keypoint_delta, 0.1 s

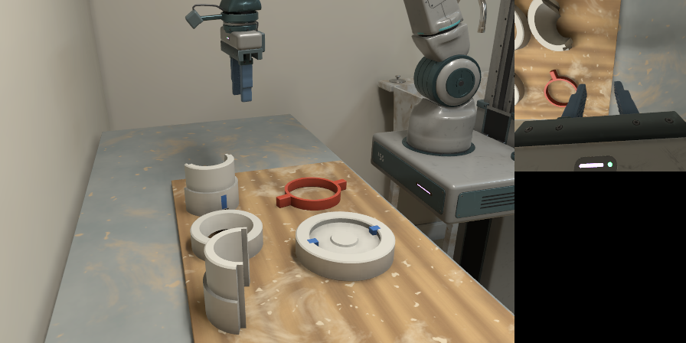R -37 207 897, -2 100 6, -36 -6 93, 42. Base. Camera 416, -1 39 92, 100 3 0

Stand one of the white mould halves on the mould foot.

R487514448499501503494499501 B500500500
